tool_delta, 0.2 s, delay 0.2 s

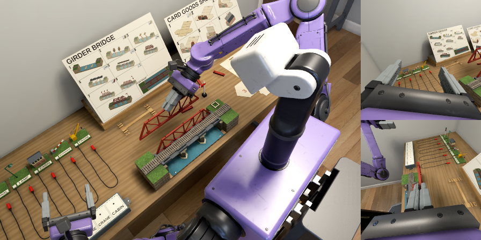R -113 733 594, -63 58 -52, -64 0 77, 5. L -370 681 267, -39 9 92, 87 36 33, 94. Base. Camera 964, -7 81 59, 100 9 0

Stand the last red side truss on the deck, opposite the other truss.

R456417499501500500495 L500500500 B500500500
